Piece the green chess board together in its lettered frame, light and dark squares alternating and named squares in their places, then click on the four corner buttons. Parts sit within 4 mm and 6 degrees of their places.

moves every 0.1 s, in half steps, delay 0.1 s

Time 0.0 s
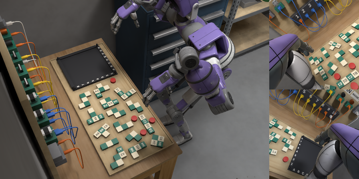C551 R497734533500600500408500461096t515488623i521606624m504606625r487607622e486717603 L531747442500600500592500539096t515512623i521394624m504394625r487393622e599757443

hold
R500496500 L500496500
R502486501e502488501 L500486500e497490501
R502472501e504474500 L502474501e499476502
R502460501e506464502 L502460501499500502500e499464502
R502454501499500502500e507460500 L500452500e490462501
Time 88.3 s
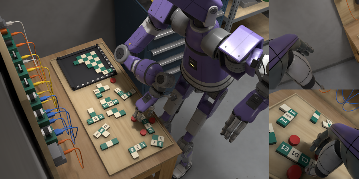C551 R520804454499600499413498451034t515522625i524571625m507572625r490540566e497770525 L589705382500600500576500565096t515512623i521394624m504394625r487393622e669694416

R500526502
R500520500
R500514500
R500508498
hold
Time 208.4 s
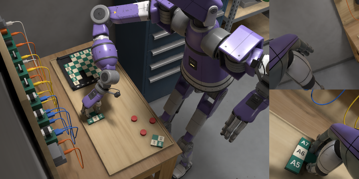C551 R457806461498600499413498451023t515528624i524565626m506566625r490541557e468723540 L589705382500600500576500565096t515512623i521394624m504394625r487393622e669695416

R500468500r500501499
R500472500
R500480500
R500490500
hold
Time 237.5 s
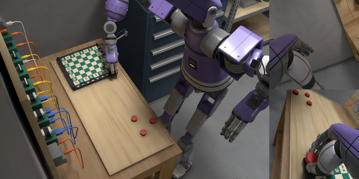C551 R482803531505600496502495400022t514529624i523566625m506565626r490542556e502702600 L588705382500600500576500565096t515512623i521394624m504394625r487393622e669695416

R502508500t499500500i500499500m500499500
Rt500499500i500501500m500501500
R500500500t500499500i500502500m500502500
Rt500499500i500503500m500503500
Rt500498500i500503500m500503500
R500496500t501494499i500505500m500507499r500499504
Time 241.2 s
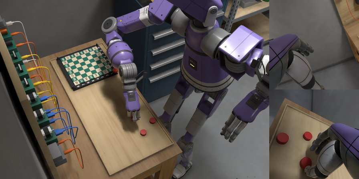C551 R508802456500600499519499402036t515521624i523572625m506572625r490540566e480750551 L589705382500600500576500565096t515512623i521394624m504394625r487393622e669695416

R500528502
R498526500
R500522498
R500516498
R500508500
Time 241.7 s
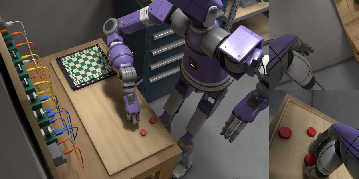C551 R508808456500600498519498402036t515521624i523572625m506572625r490540566e482752552 L589705382500600500576500565096t515512623i521394624m504394625r487393622e669695416

hold
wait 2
Rt500505500i500496500m500495500
hold
Ri500496500m500495500
Rt500504500i500496500m500495500
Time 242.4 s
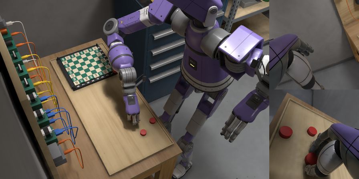C551 R508808456500600498519498402028t515525624i523569625m506568625r490540566e482753552 L589705382500600500576500565096t515512623i521394624m504394625r487393622e669695416

Ri500496500m500495500
Rt500499500i500496500m499500500
Rt500505499i500499500m500498499r500500499
Rt501511497i500498499m500496498r500500497
Rt501514497i499497499m500495498
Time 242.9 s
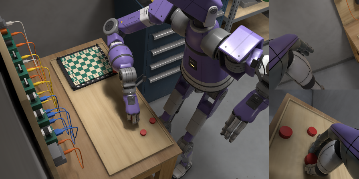C551 R508808456500600498519498402025t515525624i524566626m506566625r490540566e482753552 L589705382500600500576500565096t515512623i521394624m504394625r487393622e669695416

Rt501509498r500500497
Rt500509498i499495499m500494498r500500497
R500498500r500500497
R500492500r500500497
R500482500
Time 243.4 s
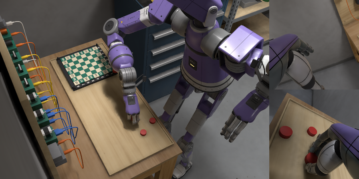C551 R508808456500600498519498402024t515527624i523566625m506566625r490540561e482752552 L589705382500600500576500565096t515512623i521394624m504394625r487393622e669695416

R500470500r500501497
R500468500
R500472500
R500482500t501510498r500501498
R500490500
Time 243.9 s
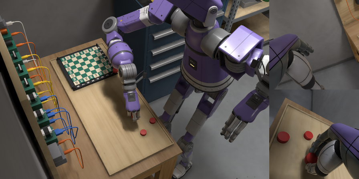C551 R508801456500600498519498402024t515527624i523566625m507566625r490541558e480750552 L589705382500600500576500565096t515512623i521394624m504394625r487393622e669695416

Ri500495498r500501499
Rt501511497r500501499
hold
R494498503
R483492510
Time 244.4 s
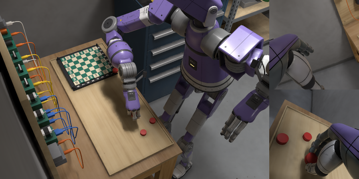C551 R508800456500600498519498402023t516527624i524566625m507565625r490543556e480750552 L589705382500600500576500565096t515512623i521394624m504394625r487393622e669695416

R463486519500498500500
R441480535500496500500
R419480546500494498500
R404484556500494498500t501512497i499494499m499493498
R397490559500494500500t501513497
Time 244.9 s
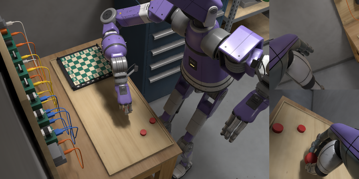C551 R494796464501600498523498403023t516527624i524566625m507565625r490543555e478738563 L589705382500600500576500565096t515512623i521394624m504394625r487393622e669695416

R393496560500494500500
R393500560500494498500
R393500560500494498500m500493497
R393500560500492500500
R395500561500492500500
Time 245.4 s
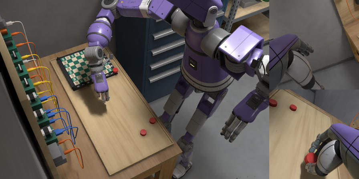C551 R465795481502600498528497404023t516527624i524566625m506565625r490543555e479731572 L589705382500600500576500565096t515512623i521394624m504394625r487393622e669695416

R395502561500492500500
R395502561500494500500e492500483
R400506557500494500500e488504472
R411510549500494500500e487510464
R434518540
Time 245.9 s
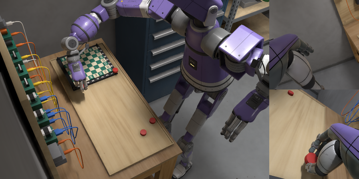C551 R438796497503600497534496406023t516527624i524566625m506565625r490543555e477732567 L589705383500600500576500565096t515512623i521394624m504394625r487393622e669695416

R452518526502498502500
R476518515502498502500
R489512505
R498508502
hold
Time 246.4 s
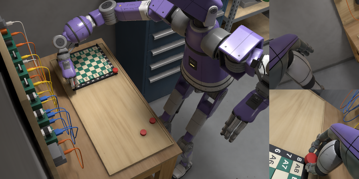C551 R430800502503600497536496407023t516527624i524566625m506565625r490543555e476734562 L589705382500600500576500565096t515512623i521394624m504394625r487393622e669695416

R500502500t500514496i499494498
hold
hold
R500502500t499509498i499496499m500496499
R500506500
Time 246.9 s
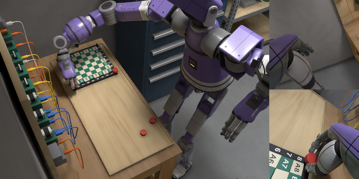C551 R430800502502600497536497407023t516527624i524565625m506565625r490543555e476734562 L589705382500600500576500565096t515512623i521394624m504394625r487393622e669695416

R500508500
R500508500m500495498
R500506500
hold
hold
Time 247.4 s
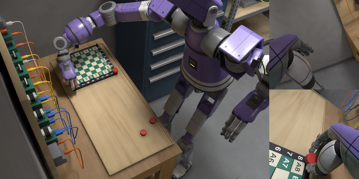C551 R430802502502600497536497407023t515527624i524566625m506566625r490543555e476735561 L589705382500600500576500565096t515512623i521394624m504394625r487393622e669695416

hold
R500504500
R500508500
R500510500t502509498
R500508500
hold
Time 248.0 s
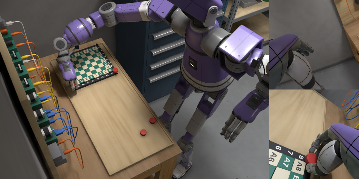C551 R430803502502600497536497407023t515527624i524566625m506565625r490543555e476736561 L589705382500600500576500565096t515512623i521394624m504394625r487393622e669695416

Rt501511497i499495499m500494498
Rt501512497i499494499
Rt501514497m500493498
hold
R500498502i499493498
R500494502t501513496
R500492500
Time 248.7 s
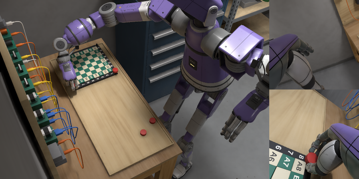C551 R430803502502600497536497407023t515528624i524566625m506566625r490543555e476736561 L589705382500600500576500565096t515512623i521394624m504394625r487393622e669695416

R500490500
hold
hold
hold
R500502500t501510498i499495499m500494498
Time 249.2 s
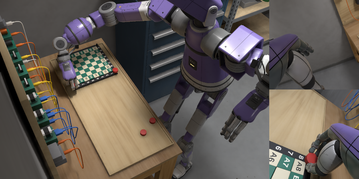C551 R430802502502600497536497407023t515528624i524566625m506566626r490543555e476735561 L589705382500600500576500565096t515512623i521394624m504394625r487393622e669695416

R500508500t500503499i500498499m500498499
Rt500499500i500501500m500501500
Rt500499500i500501500m500502500
Rt500499500i500502500m500502500
Rt500498500i500503500m500503500
R500498500t500494500i500506500m500506500r500499502
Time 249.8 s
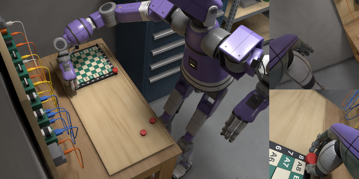C551 R430803502502600497536497407028t515525624i524568625m506568626r490543555e476736561 L589705382500600500576500565096t515512623i521394624m504394625r487393622e669695416

R500492500t500495500r500499505
R500484500r500499506
R500480500r500499505
R500486500r500499505
R500494500r500499504
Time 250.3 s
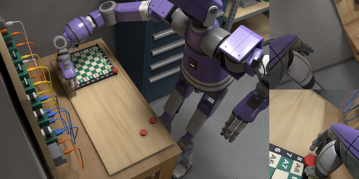C551 R430800502502600497536497407038t515520624i524573625m506574626r490541562e476734562 L589705382500600500576500565096t515512623i521394624m504394625r487393622e669695416

hold
Rr500500502
Rm500499499
R502498498t501505500i500498500m500497499r500500499
R507496495t500501500i500499500m500499500r500499500
R520492485500504500500t500504500i500498500m500498500r500500499
R538490473500510500500t500498500i499500500m500501500r500500501
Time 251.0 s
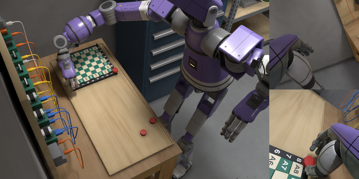C551 R431799501502600497535497407034t515523624i524572625m506572625r490540565e476734564 L589705382500600500576500565096t515512623i521394624m504394625r487393622e669695416

R562492456500516500500i500501500
R582494442500518500500t500498500i500501500e511482536
R598496432500520500500e508482527
R600496429500522500500e504490515
R602500429500522500500e500500502
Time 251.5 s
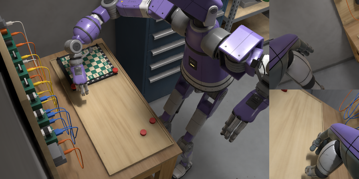C551 R450797487501600498521498402036t515521624i524573625m506572625r490540566e479730571 L589705382500600500576500565096t515512623i521394624m504394625r487393622e669695416

R605500425500522500500
R601498427500522500500
R603500427500524498500
R603500427500524498500
R600500429500524500500
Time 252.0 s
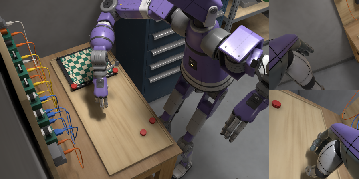C551 R477797467501600499500499400036t515521624i524573625m506572625r490540566e477737563 L589705382500600500576500565096t515512623i521394624m504394625r487393622e669695416

R601500427500524500500
R601502425500524500500
R599506426500522502500
R598510430502522502500
R593512436502520500500e542560399
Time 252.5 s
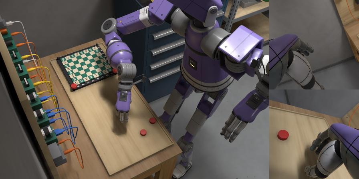C551 R503798448500600499479499402036t515521624i524573625m506572625r490540566e483756540 L589705382500600500576500565096t515512623i521394624m504394625r487393622e669695416

R578512446500518500500e540544414
R556512459500512500500e534532438
R533510476500506500500
R515504490500504500500
hold
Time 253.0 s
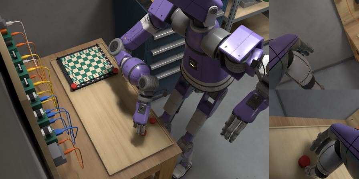C551 R519801437500600500468500405036t515521624i524573625m506573625r490540566e490764525 L589705382500600500576500565096t515512623i521394624m504394625r487393622e669695416

R500500500
hold
R500502500
R500512500498500502500
R500522502496498501500
R498526502
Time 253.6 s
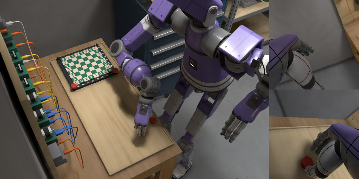C551 R519803437500600499468499405036t515521624i524573625m506573625r490540566e491765527 L589705382500600500576500565096t515512623i521394624m504394625r487393622e669695416

R498526500498500502500
R500522500
R502516500500500500500
R500510500
hold
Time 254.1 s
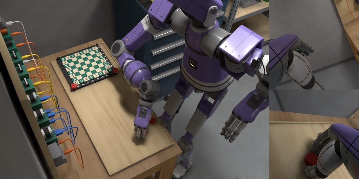C551 R519808437499600498468498405036t515521624i524573625m506573625r490540566e492766528 L589705382500600500576500565096t515512623i521394624m504394625r487393622e669695416

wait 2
Rt500505500i500495500m500495500
Rm500490500
Ri500495500m500496500
Rt500504500i500495500m500495500
Rt500499500i500499500m500499500
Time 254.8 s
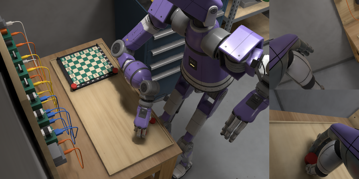C551 R519808437499600498468498405027t515525624i524567625m506566625r490540566e492766528 L589705382500600500576500565096t515512623i521394624m504394625r487393622e669695416

Rt500504499i500498499m500497499r500500499
Rt501509498i499497499m500495498r500500497
Rt501513497i499495499m500494498
Ri499495499r500500497
Rt501512497i499494498m500494498r500500497
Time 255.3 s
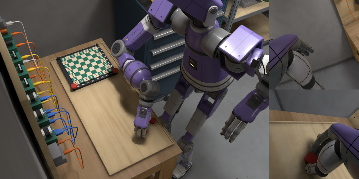C551 R519808437499600498468498405024t515527624i523566625m506565625r490540563e492766528 L589705382500600500576500565096t515512623i521394624m504394625r487393622e669695416

Ri499493498m500493498
Rr500500497
Rt500513497r500501497
R500498500
R500492500r500501497
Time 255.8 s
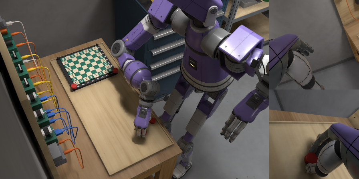C551 R519808437499600498468498405023t515527624i523565625m506564625r490541559e492766528 L589705382500600500576500565096t515512623i521394624m504394625r487393622e669695416

R500482500r500501498
R500470500
R500468500
R500470500t501514496r500501499
R500480500
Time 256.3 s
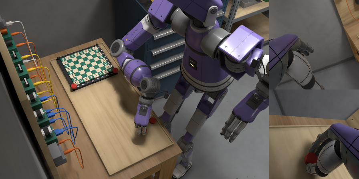C551 R519802437499600498468498405023t515527624i523565625m506564625r490542557e491765527 L589705382500600500576500565096t515512623i521394624m504394625r487393622e669695416

hold
hold
hold
R491494509500502500500e489490509
R477488521
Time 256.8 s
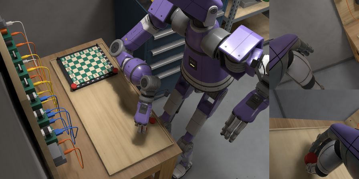C551 R519800437499600498468498405023t515527624i523565625m506564625r490543556e490764527 L589705382500600500576500565096t515512623i521394624m504394625r487393622e669695416

R456484543500506500500
R437482562500508500500
R421482578500510500500
R412486585500510500500e470446607
R405494590500512500500e477434614
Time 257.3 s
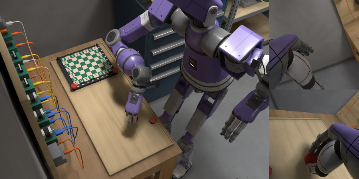C551 R504796452499600498461497408023t515527624i523565625m506564625r490543556e483755548 L589705382500600500576500565096t515512623i521394624m504394625r487393622e669695416

R405498592500512500500e487428613
R407498591500512500500e498424605
R407500591502512500500e505420596
R408500589502512500500
R405500590500512502500
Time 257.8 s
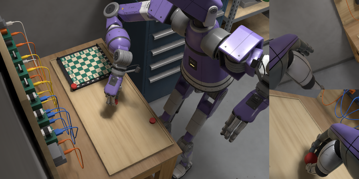C551 R479795476498600498452498413023t515527624i523565625m506564625r490543556e483734575 L589705383500600500576500565096t515512623i521394624m504394625r487393622e669695416

R407502591500512502500
R405500592500512500500
R407500591500512500500
R405500592500512500500m500492497
R407500591502512500500
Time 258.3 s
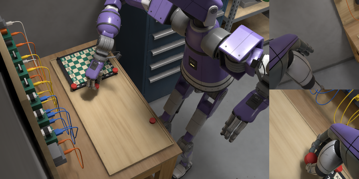C551 R454795500498600498442497418023t515527624i523565625m506564625r490543556e488716588 L589705382500600500576500565096t515512623i521394624m504394625r487393622e669695416

R405500592502512502500
R407500591500512502500
R407500591500512500500
R405500590500512500500
R407500591500512502500
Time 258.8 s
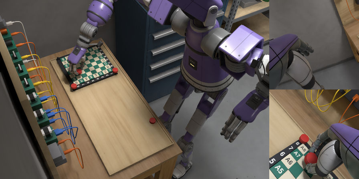C551 R429795525497600499434497425023t515527624i523565625m506564625r490543556e490711591 L589705382500600500576500565096t515512623i521394624m504394625r487393622e669695416

R408502589502512502500
R407504591502512502500
R419508580500510500500
R428512571500510500500
R449518550
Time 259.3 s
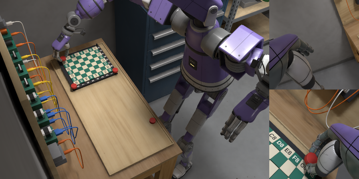C551 R406796548497600499426497432023t515527624i523565625m506564625r490543556e487719587 L589705383500600500576500565096t515512623i521394624m504394625r487393622e669695416

R470518530502504502500
R486514514
R495510505
R500506500
hold
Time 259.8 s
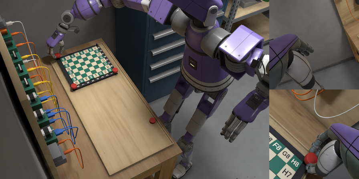C551 R400800554496600499425497434023t515527624i523565625m506564625r490543556e485724584 L589705382500600500576500565096t515512623i521394624m504394625r487393622e669695416

hold
R500500500
hold
R498502500
R498506500500500498500
R500508500
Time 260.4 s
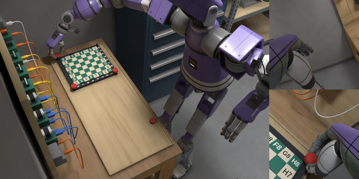C551 R400800554496600500425497434023t515527624i523565625m506564625r490543556e485725583 L589705382500600500576500565096t515512623i521394624m504394625r487393622e669695416

R500510500
Rt502513497i500495499
hold
hold
R500504500
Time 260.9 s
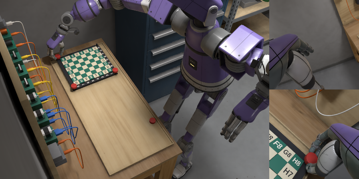C551 R400802554497600500425497434023t516527624i524566625m506564625r490543556e485725583 L589705382500600500576500565096t515512623i521394624m504394625r487393622e669695416

R500508500e495498495
R500510500
R500506500
R502506500
hold
